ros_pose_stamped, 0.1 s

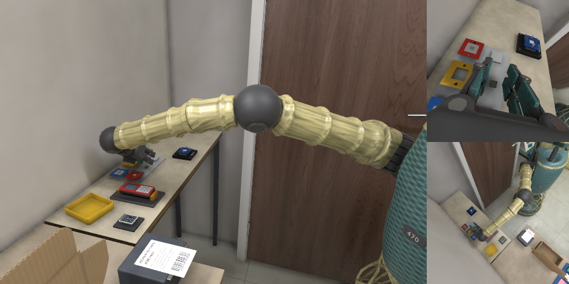R 832 -623 57, -41 -66 -63, -86 52 1, 32. Base. Camera 825 397 548, -23 -89 -39, -97 25 1
pose: {position: {x: 0.8322, y: -0.6226, z: 0.0569}, orientation: {x: 0.445, y: -0.785, z: 0.208, w: 0.379}}
gripper: {position: 0.0324}
base: {forward: 0.0000, left: 0.0000, turn_left: 0.000}

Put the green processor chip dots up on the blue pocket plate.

pose: {position: {x: 0.8325, y: -0.6227, z: 0.0561}, orientation: {x: 0.444, y: -0.785, z: 0.207, w: 0.378}}
